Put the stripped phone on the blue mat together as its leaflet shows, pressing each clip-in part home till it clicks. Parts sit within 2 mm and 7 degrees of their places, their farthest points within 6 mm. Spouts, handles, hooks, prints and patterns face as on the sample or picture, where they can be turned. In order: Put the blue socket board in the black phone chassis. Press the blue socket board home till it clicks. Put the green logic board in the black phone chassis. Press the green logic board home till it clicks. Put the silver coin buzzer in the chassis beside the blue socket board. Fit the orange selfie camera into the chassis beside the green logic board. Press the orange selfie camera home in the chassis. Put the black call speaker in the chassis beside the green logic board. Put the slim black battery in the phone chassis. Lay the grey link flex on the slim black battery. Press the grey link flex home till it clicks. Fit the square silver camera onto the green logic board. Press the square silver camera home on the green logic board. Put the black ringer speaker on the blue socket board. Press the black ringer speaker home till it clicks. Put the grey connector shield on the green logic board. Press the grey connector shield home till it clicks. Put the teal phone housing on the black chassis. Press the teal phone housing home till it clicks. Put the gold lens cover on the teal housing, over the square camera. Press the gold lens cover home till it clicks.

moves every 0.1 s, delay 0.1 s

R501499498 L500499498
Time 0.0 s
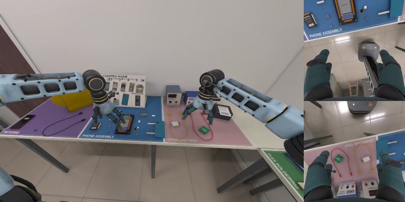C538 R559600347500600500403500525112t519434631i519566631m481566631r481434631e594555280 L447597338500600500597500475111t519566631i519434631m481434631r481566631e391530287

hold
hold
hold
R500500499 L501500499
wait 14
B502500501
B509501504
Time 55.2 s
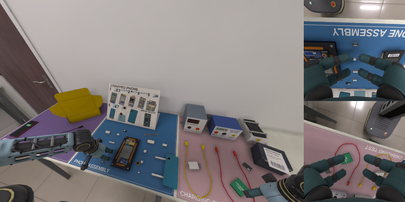C538 R597629272500600500400500493036t519474610i519526610m481526611r481474610e623556202 L429652322504598517402500522015t519516609i519484609m481485609r481516609e377559270

hold
hold
hold
L500507499500501500500
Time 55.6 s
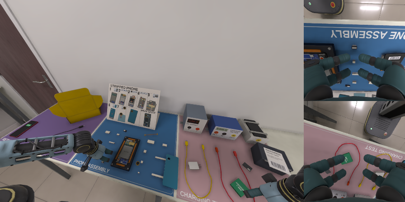C538 R597629272500600500400500493036t519474610i519526610m481526611r481474610e623556202 L429653322504598517402500522015t519516609i519484609m481485609r481515609e377559270

L500514500
L500519500500502500500
L500519500
L500516499
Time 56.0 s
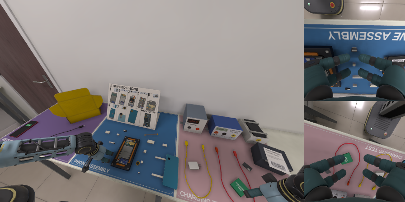C538 R597629272500600500400500493036t519474610i519526610m481526611r481474610e623556202 L429658322504599517403500523015t519516609i519485609m481485609r481515609e378561273

L500512499
L499508499
hold
hold
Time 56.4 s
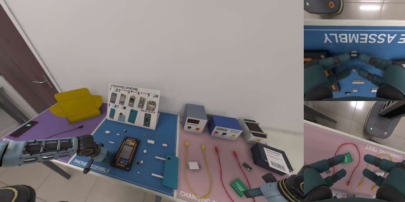C538 R597629272500600500400500493036t519474610i519526610m481526611r481474610e623556202 L429661322504598517403500524015t519516609i519485609m481485609r481515609e378562274

L500500499
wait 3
Lt500495500i500505500m500505500r500495500
hold
Lt500495500i500505500m500505500r500495500
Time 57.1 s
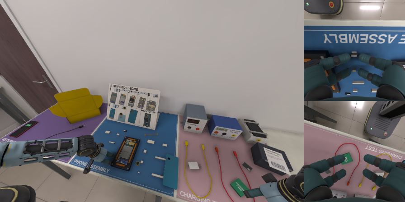C538 R597629272500600500400500493036t519474610i519526610m481526611r481474610e623556202 L429661322504598517403500524010t519513609i519487609m481487609r481513609e378562274

Lt500497500m500505500r500495500
Lt500500499i500500499m500505500r500495500
Li500500499m500505500r500495500
Lt500499500i500501499m500500499r500500499
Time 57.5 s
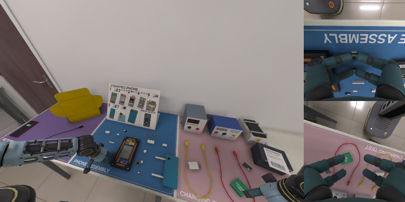C538 R597629272500600500400500493036t519474610i519526610m481526611r481474610e623556202 L429661322504598517403500524005t519510609i519489609m481492609r481508609e378562274

Lt500497499i500504498m500501498r500499498
L500499499m500502498r500498498
L500495499i500504498
L502488501
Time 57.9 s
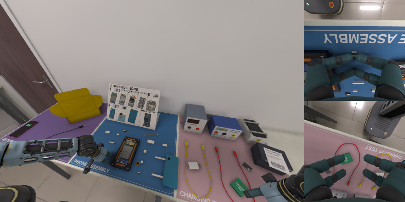C538 R597629272500600500400500493036t519474610i519526610m481526611r481474610e623556202 L429661322504598517403500524004t519510609i519489609m481493608r481507608e378562274

L510475508t500497499m500502499r500498499
L521464517t500498499i500503499m500501500r500499500
L536464531
L549472542e521515544
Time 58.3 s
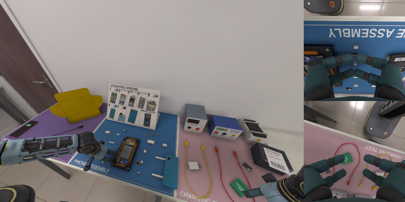C538 R597629272500600500400500493036t519474610i519526610m481526611r481474610e623556202 L433654326504598517403500524004t519510609i519489609m481493608r481507608e379562276

L558483551
L562491555
L562496554
L559501549
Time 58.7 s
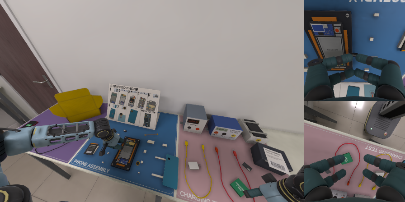C538 R597630272500600500400500493036t519474610i519526610m481526611r481474610e623556202 L450649341504599516403500524004t519510609i519489609m481493609r481507609e390569293

L547511538
L534519526t500498499i500504498m500502499r500498499
L519522515i500504497m500502498r500498498
L508520507t500497498i500505497m500503498r500497498
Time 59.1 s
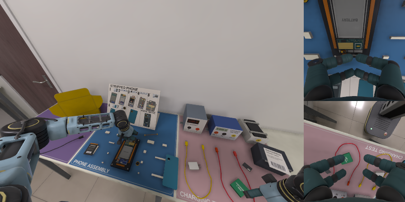C538 R597630271500600500400500493036t519474610i519526610m481526611r481474610e623556202 L464652352504599516403500524004t519510609i519490609m481493608r481507608e402575304

L502514502
Lm500502499r500498499
Lt500498499i500503498m500501500r500499500
hold
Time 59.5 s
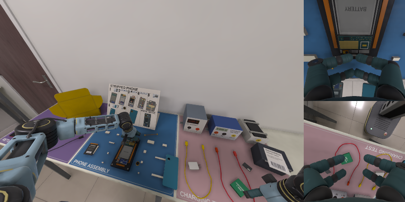C538 R597630271500600500400500493036t519474610i519526610m481526611r481474610e623556202 L465656354504599517403500524004t519510609i519490609m481494608r481506608e403576304

L499500499m500501499r500499499
hold
hold
L498502499
L498504500
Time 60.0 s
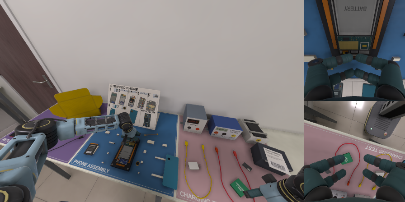C538 R597630271500600500400500493036t519474610i519526610m481526611r481474610e623556202 L465657354504598517403500524004t519510609i519490609m481493608r481507608e403576304

L498506500
L499506500
L499505499
hold
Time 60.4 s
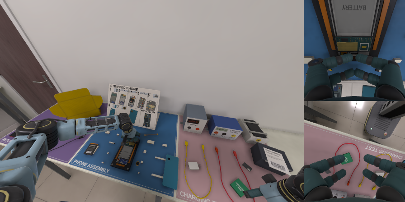C538 R597630271500600500400500493036t519474610i519526610m481526611r481474610e623556202 L465658354504598517403500524004t519510609i519490609m481493608r481507608e403577304

hold
hold
hold
hold
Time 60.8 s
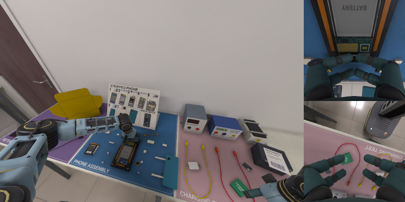C538 R597630271500600500400500493036t519474610i519526610m481526611r481474610e623556202 L465659354504598517403500524004t519510609i519490609m481493608r481507608e403577304

Lt500499500i500501500m500501500r500499500
L500498499t500501500i500499500m500499500r500501500
L500495499t500504500i500496500m500496500r500504500
L500490500t500505500i500495500m500495500r500505500e498493501
L499484500t500503500i500497500m500494500r500506500
L499479499i500499500
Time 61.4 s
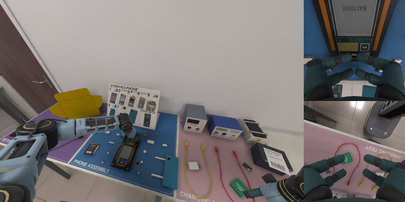C538 R597630271500600500400500493036t519474610i519526610m481526611r481474610e623556202 L465657354504598517403500524011t519514609i519486609m481490609r481511609e403576304

L499477499
L499482499
hold
hold
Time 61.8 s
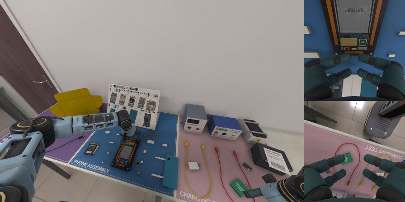C538 R597630271500600500400500493036t519474610i519526610m481526611r481474610e623556202 L465651354504598517403500524012t519514609i519486609m481486609r481514609e402573304

hold
hold
Lm500500501r500500501
Lt500506507i500495507m500494508r500506508
Lt500521518i500479518m500478519r500521519
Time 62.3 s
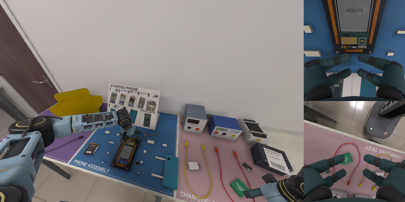C538 R597630271500600500400500493036t519474610i519526610m481526611r481474610e623556202 L465650354504598517403500524014t519515611i519485611m481485611r481515611e402573304

Lt500538522i500460522m500460522r500540522
Lt500543513i500459515m500459515r500541515
Li500467505m500467505r500533505
Lt500515499m500482499r500518499
